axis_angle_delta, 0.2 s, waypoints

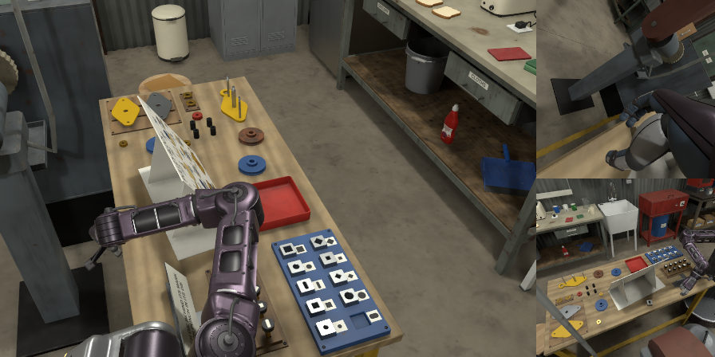R 492 -420 939, -3 -26 -96, 93 -35 7, 41, tips 12 12 105, 20 66 105, 6 66 105, -8 34 55, -18 33 50. Base. Camera -144 192 1843, 27 -71 -65, -93 -37 1

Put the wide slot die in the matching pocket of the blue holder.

position: 2.1 -5.1 -1.1; rotation: 0.16 -0.67 -0.73 9.6; gripper: 4.2; thumb: 0.0 0.0 0.0; index: 0.0 0.0 0.0; middle: 0.0 0.0 0.0; ring: 0.0 0.0 0.0; little: 0.0 0.0 0.0
base: 0.0 0.0 0.0
